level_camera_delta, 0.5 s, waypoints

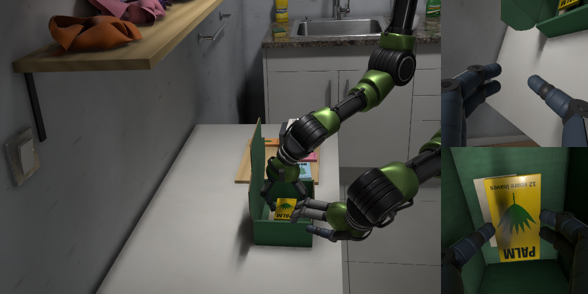R 120 768 1302, 1 100 1, 98 0 -19, 51, tips 0 -31 145, 12 36 147, -12 36 147. L 134 622 985, -64 39 66, 59 80 11, 31, tips 0 25 145, 12 -24 147, -12 -24 147. Base. Camera 822, -3 40 91, 100 8 0

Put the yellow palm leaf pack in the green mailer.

R500524500500500500505t500496500i500503500m500503500 L500500500500500500501t500500500i500500500m500500500 B500500500
